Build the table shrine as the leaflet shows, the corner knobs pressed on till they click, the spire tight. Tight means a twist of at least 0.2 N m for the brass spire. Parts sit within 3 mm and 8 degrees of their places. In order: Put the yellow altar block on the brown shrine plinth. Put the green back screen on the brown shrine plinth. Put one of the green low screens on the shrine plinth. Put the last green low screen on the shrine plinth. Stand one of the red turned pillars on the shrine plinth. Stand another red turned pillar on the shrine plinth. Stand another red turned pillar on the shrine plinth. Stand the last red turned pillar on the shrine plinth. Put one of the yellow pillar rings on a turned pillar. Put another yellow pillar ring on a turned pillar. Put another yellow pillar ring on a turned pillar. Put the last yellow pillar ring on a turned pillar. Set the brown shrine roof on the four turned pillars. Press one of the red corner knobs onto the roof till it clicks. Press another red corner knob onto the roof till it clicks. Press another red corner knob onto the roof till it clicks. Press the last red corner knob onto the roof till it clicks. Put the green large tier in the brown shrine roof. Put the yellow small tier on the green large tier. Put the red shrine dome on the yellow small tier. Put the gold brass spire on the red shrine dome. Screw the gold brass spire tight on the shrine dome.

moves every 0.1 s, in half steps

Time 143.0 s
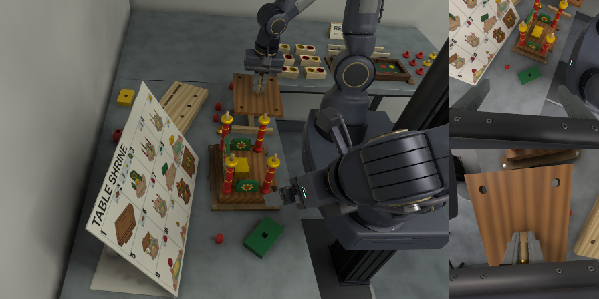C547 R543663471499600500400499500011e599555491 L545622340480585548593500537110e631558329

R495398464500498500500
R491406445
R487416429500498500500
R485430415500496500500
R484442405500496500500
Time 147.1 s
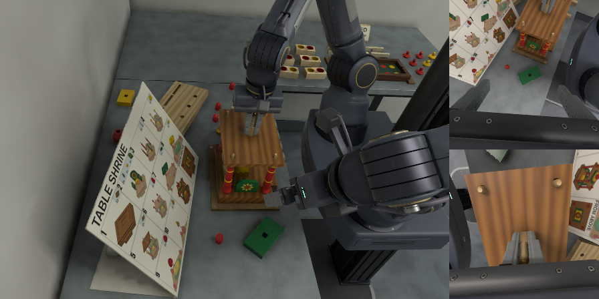C547 R533655411500600500400500494011e565561474 L545622340480585548593500537110e631558329

hold
R502500502500500500514
hold
hold
hold
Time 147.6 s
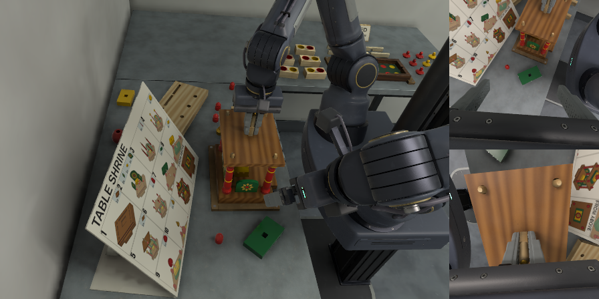C547 R533655411500600500400500494020e565561474 L545622340480585548593500537110e631558329

hold
hold
R502496502500500500512
R502480502
R502460502
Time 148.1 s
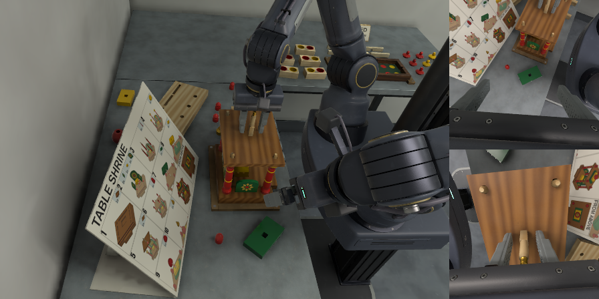C547 R533652411500600500400500494037e565561474 L545622340480585548593500537110e631558329

R502436502
R502420500
R498422488500496500500
R492434473500492500500e492502491
R486460452502490500500
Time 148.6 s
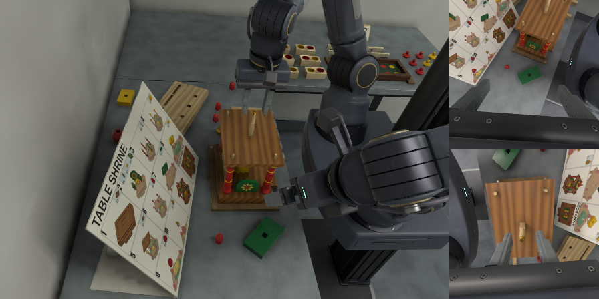C547 R532634407500600500401500490037e569559475 L545622340480585548593500537110e631558329

R480486431500488500500
R476514413500484500500
R473534410500480500500
R474550412500478500500
R474560415498478502500
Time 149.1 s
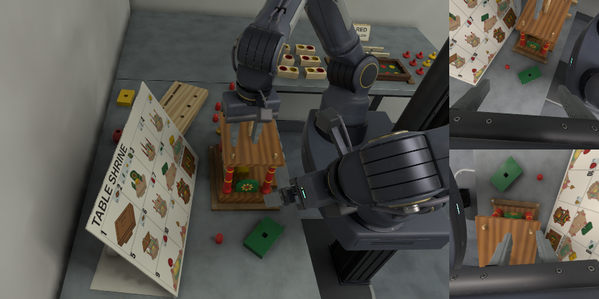C547 R524642384501600501404501473037e554567457 L545622340480585548593500537110e631558329

R478568421498478502500
R478572425498476500500
R480580431498476500500
R479588437498478502500
R483590446498480502500
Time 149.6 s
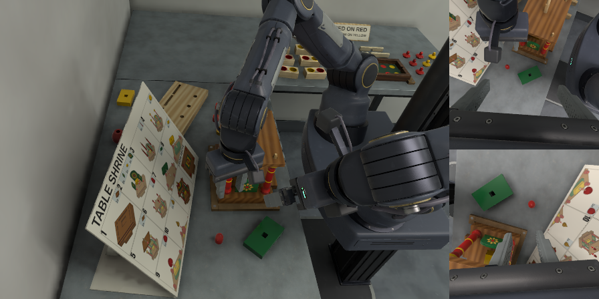C547 R519663365500600501411500454037e544582438 L545622340480585548593500537110e631558329

R486594454498482500500
R491592467498484500500
R496584480498488500500
R498566492500492502500e484540483
R500544498
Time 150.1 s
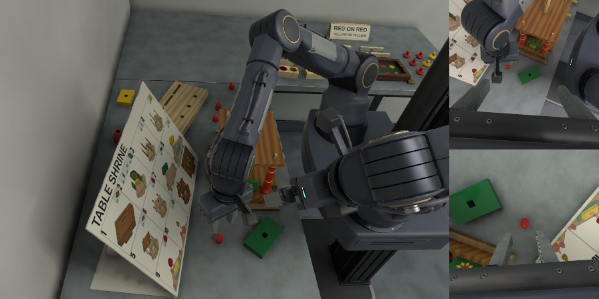C547 R517684358500600501417501444037e539596428 L545622340480585548593500537110e632558329

R500520500
R501506504498500500500
R503498504
hold
hold
hold
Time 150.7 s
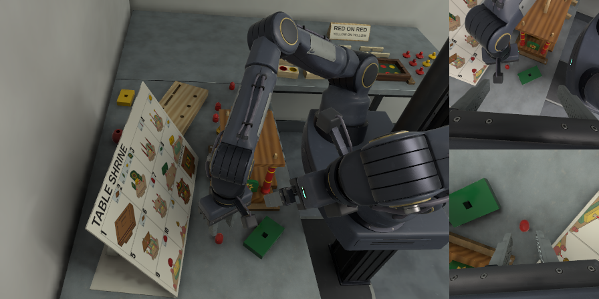C547 R517686358500600500417500444037e538597428 L545622340480585549593500537110e631558329

R500512502
R501526504
R503538504
R503540504
R502538502
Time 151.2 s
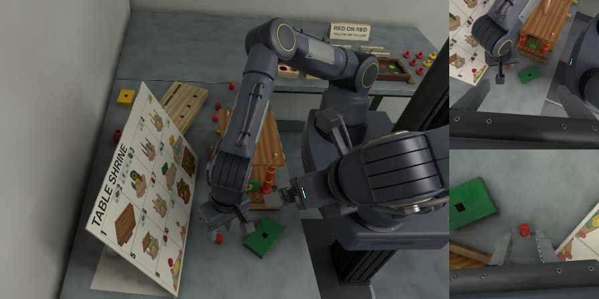C547 R517693358500600500417500444037e537600426 L545622340480585549593500537110e631558329

R500528502
R502514502
hold
hold
R500498502500500500462
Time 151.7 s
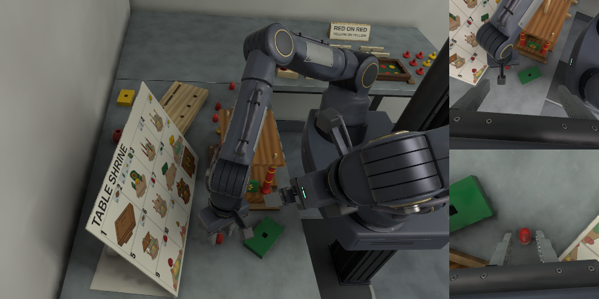C547 R517697358500600500417500444037e536602425 L545622340480585549593500537110e631558329

hold
hold
hold
hold
hold
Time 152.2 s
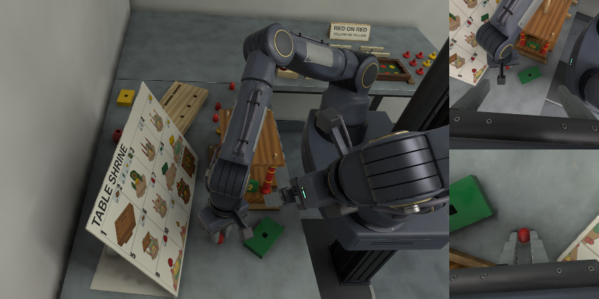C547 R517697358500600500417500445018e536602425 L545622340480585549593500537110e631558329

hold
hold
R502480502
R503458504
R504432507
R503416514
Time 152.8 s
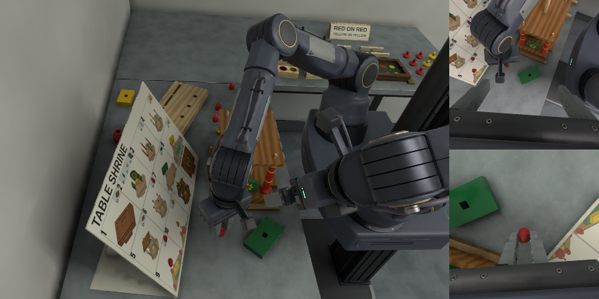C547 R517689359500600500417500445018e538598427 L545622340480585549593500537110e631558329

R503402524
R505396534
R508398547
R509404555e516448560
R511408563e520450567
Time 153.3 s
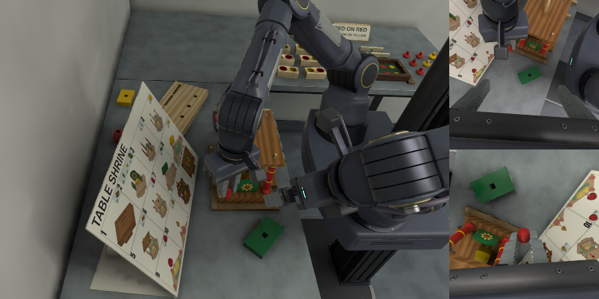C547 R518661370500600500417500444018e542583440 L545622340480585549593500537110e631558329

R511416571
R512424577
R511440575
R512462569
R509488553
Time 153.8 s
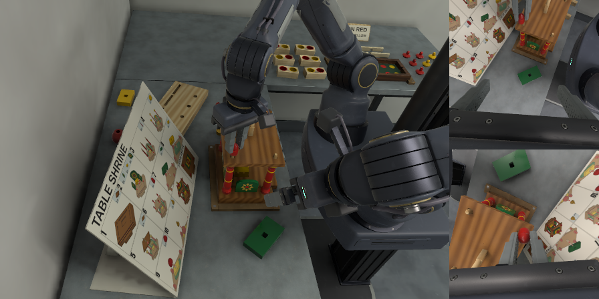C547 R520646387500600500417500444018e550571458 L545622340480585549593500537110e631558329

R506510529
R502522512
R502520502
hold
hold
hold
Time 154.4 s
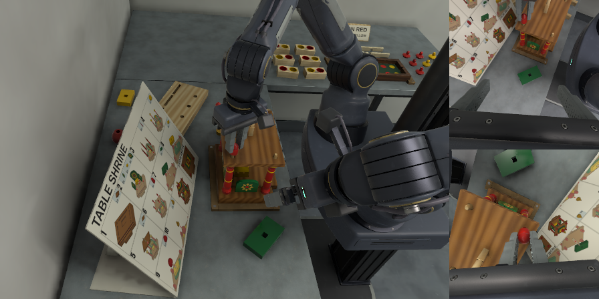C547 R521649391500600500417500444018e550571461 L545622340480585549593500537110e631558329

R500500502
R498502502
R498508502
R501510504
R503512504
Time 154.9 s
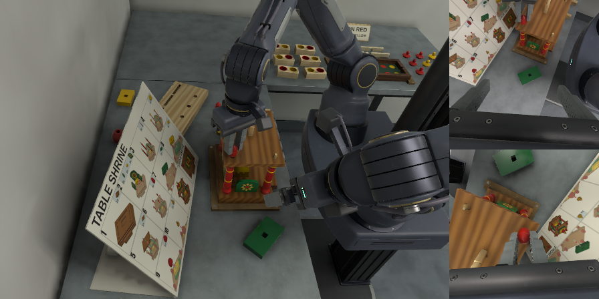C547 R521651391500600500417500444018e549571461 L545622340480585549593500537110e631558329

R502512502
R502518502
R500522502
R502524502
R502526502
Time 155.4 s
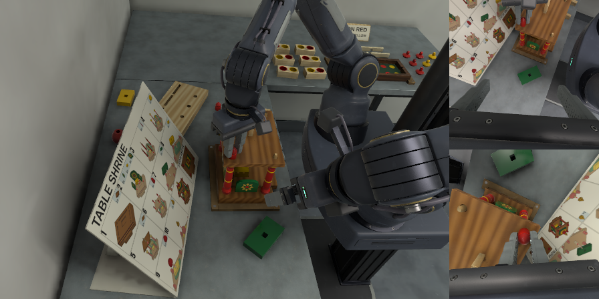C547 R521654391500600500417500445019e549572460 L545622340480585548593500537110e631558329

R502524502
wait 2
R503516504
R503506504
R502498502
R502492502
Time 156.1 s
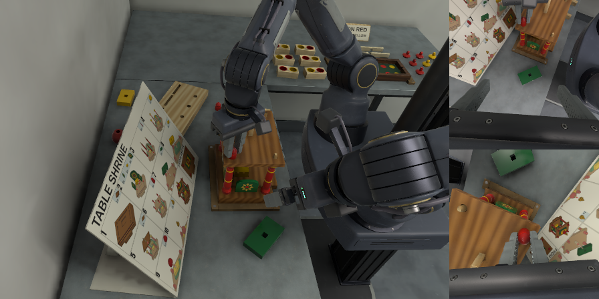C547 R521654391500600500417500445018e549572460 L545622340480585549593500537110e631558329

R502490502
hold
hold
hold
R502502502
R502506502500500500515
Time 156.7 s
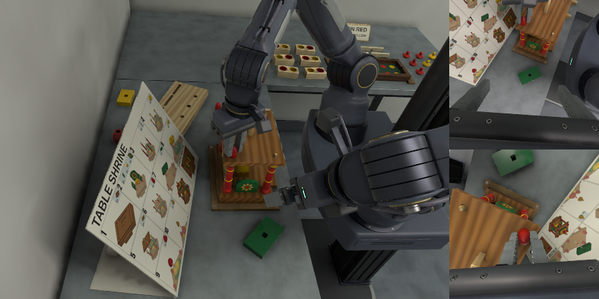C547 R521653391500600500417500444018e549572460 L545622340480585549593500537110e631558329

hold
R500500502
hold
R502498502500500500504
R502482502
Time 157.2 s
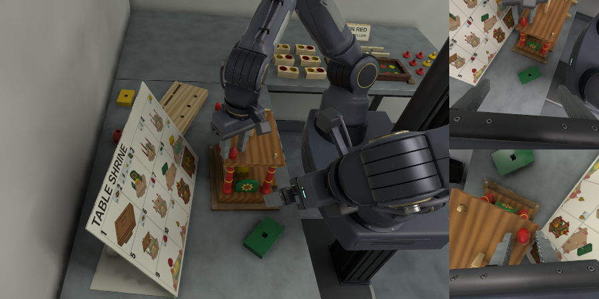C547 R521654391500600500417500444037e549572460 L545622340480585549593500537110e631558329

R501464506
R501456522500502500500
R499460545500504500500
R495472573500504500500
R493484595500506500500
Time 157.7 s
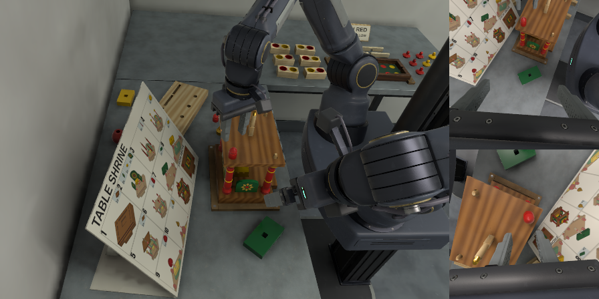C547 R520645399500600500416500446037e554568467 L545622340480585549593500537110e631558329

R492496610500508500500e539486578
R492508610500508500500
R491518612500510500500
R492522608500510500500
R494528608500510500500
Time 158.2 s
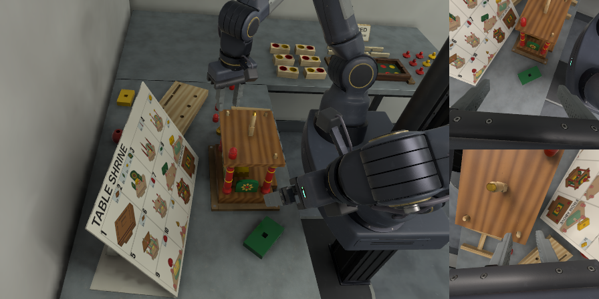C547 R517647428500600500412500453037e565564485 L545622340480585549593500537110e631558329

R493534606500510500500
R492542602500510500500
R492548600500510500500
R493552593502510500500
R492560591502510500500
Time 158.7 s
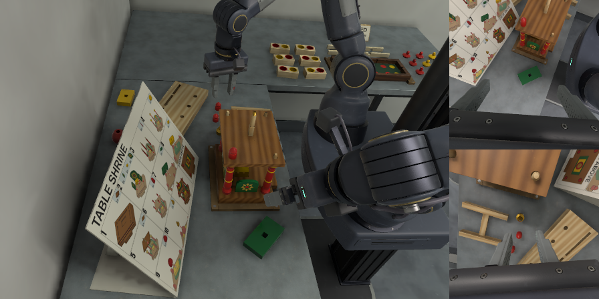C547 R514659455500600500408500461037e571565494 L545622340480585549593500537110e631558329

R493570585500508502500
R495578575500506502500
R497580556500506500500
R499580537500506500500
R501562516
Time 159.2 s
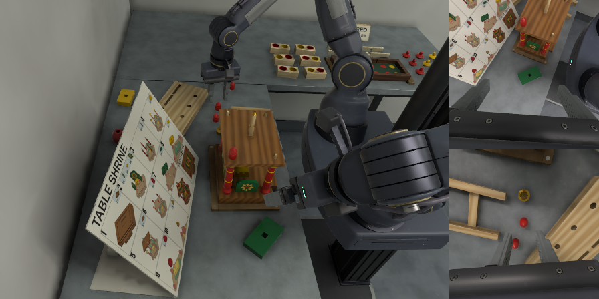C547 R513680472500600499405500467037e566571500 L545622340480585548593500537110e631558329

R501544506
R502520502
R502506500
hold
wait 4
R500498498
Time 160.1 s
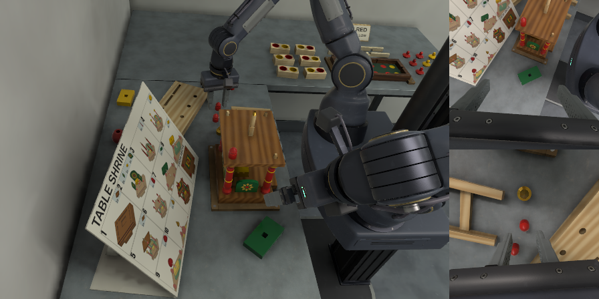C547 R513686472500600500405500468037e563573501 L545622340480585548593500537110e631558329

hold
R502498500
hold
R502500500
R502512502
R504526501
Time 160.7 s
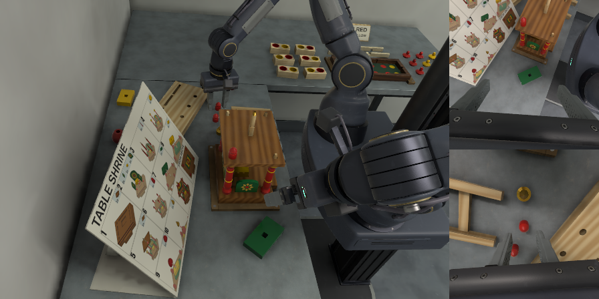C547 R513687472500600500405500468037e562574500 L545622340480585548593500537110e631558329

R504538501
R504544501
R502538502
R502528500
R502514500
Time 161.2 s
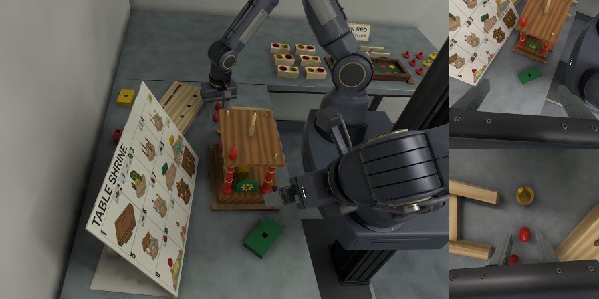C547 R513696472500600500405500468037e556579501 L545622340480585548593500537110e631558329

R502504500
hold
R502498500500500500462
hold
hold
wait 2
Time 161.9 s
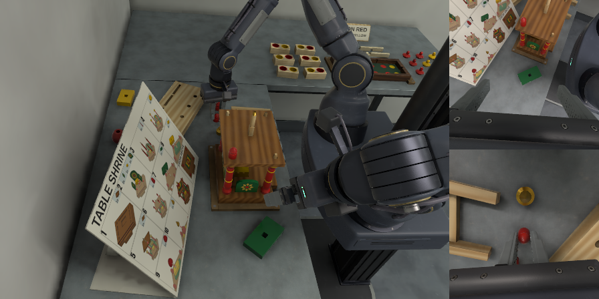C547 R513697472500600500405500468019e556579500 L545622340480585548593500537110e631558329

hold
hold
hold
R502482500
R502464498
R504442489
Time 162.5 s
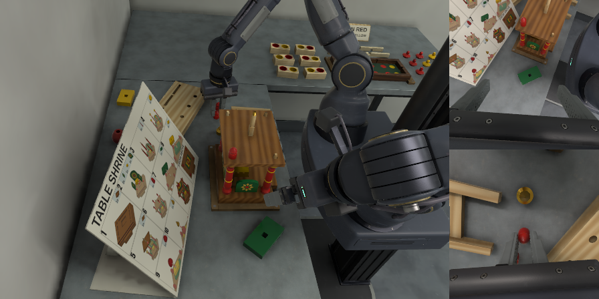C547 R513692472500600500405500468018e558577500 L545622340480585548593500537110e631558329

R505428476e536468497
R506416462
R508414449
R508416439
R509420435
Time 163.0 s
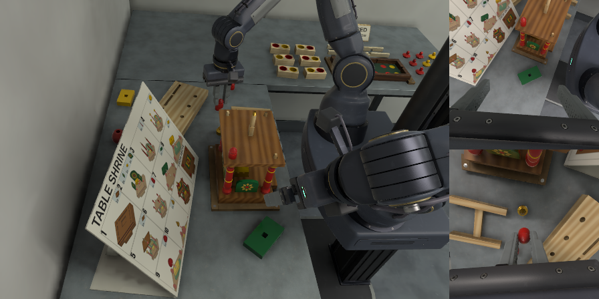C547 R515670460500600500405500468018e567568497 L545622340480585548593500537110e631558329

R511422432
R510426431
R510428429
R509432427
R511438426
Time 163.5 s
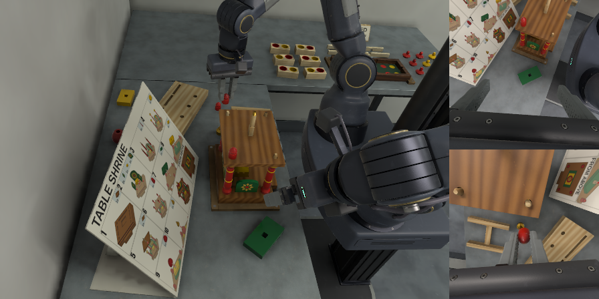C547 R517651440500600500405500468018e570563490 L545622340480585548593500537110e631558329

R512448430
R509470445
R506490460
R504510481
R503520493
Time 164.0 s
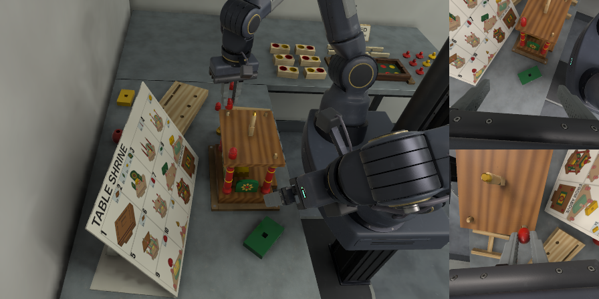C547 R518647429500600500405500468018e567563485 L545622340480585548593500537110e631558329

R502518502
hold
hold
hold
R500500500
R498502500
